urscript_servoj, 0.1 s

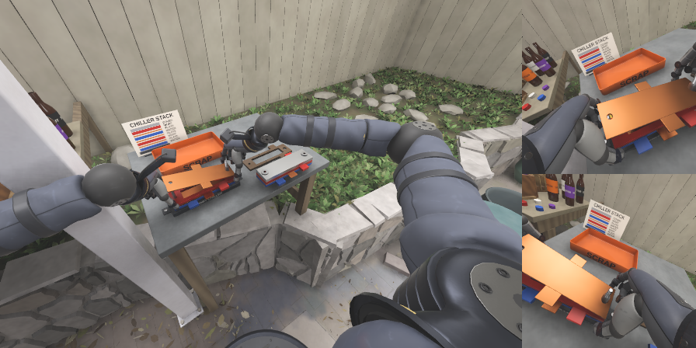R joints 86 52 -88 106 68 -53 57, 582 -144 50, -3 29 -95, 99 16 2, 48, tips 15 4 124, 15 89 125, 6 44 74, -10 40 65, -21 38 58. L joints 86 34 -89 112 48 -74 98, 554 41 50, 6 -29 -95, -99 -15 -1, 47, tips 15 -4 124, 15 -89 125, 6 -43 74, -10 -40 66, -22 -39 59. Torso joints 550. Base. Camera 125 -36 466, 66 -32 -69, -43 -90 0
servoj([1.4930, 0.9032, -1.5305, 1.8488, 1.1786, -0.9175, 0.9982]) # right
rq_move(128) # right
set_thumb([0.015, 0.004, 0.124]) # right
set_index([0.015, 0.089, 0.125]) # right
set_middle([0.006, 0.044, 0.074]) # right
set_ring([-0.010, 0.040, 0.065]) # right
set_little([-0.021, 0.038, 0.058]) # right
servoj([1.4958, 0.6008, -1.5474, 1.9609, 0.8365, -1.2986, 1.7072]) # left
rq_move(130) # left
set_thumb([0.015, -0.004, 0.124]) # left
set_index([0.015, -0.089, 0.125]) # left
set_middle([0.006, -0.043, 0.074]) # left
set_ring([-0.010, -0.040, 0.066]) # left
set_little([-0.022, -0.039, 0.059]) # left
set_torso([0.550])
set_base([0.000, 0.000, 0.0000])

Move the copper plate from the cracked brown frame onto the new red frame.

set_index([0.015, 0.090, 0.125]) # right
set_middle([0.006, 0.043, 0.074]) # right
servoj([1.4995, 0.6018, -1.5443, 1.9631, 0.8417, -1.3021, 1.7056]) # left
rq_move(129) # left
set_index([0.015, -0.090, 0.126]) # left
set_middle([0.006, -0.043, 0.075]) # left
set_little([-0.021, -0.039, 0.059]) # left
